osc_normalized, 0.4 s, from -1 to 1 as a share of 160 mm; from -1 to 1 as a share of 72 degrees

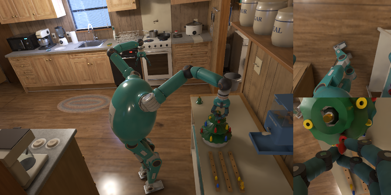R 406 -493 241, -1 6 -100, 76 -65 -4, 0, tips 0 -10 145, 12 11 148, -12 -1 143. L 237 524 270, 0 0 -100, 89 -46 0, 126, tips 0 75 145, 12 -74 147, -12 -74 147. Base. Camera -233 -1244 1000, 22 82 -53, 94 -32 -12

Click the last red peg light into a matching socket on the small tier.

[0.000, -0.004, -0.137, 0.005, 0.001, 0.000, 1.00, 0.000, 0.000, 0.000, 0.000, 0.000, 0.000, 0.000, 0.000, 0.000, 0.000, 0.000, 0.000, 0.000, 0.000, 0.000, -1.00, 0.000, 0.000, 0.000, 0.000, 0.000, 0.000, 0.000, 0.000, 0.000, 0.000, 0.000, 0.000]
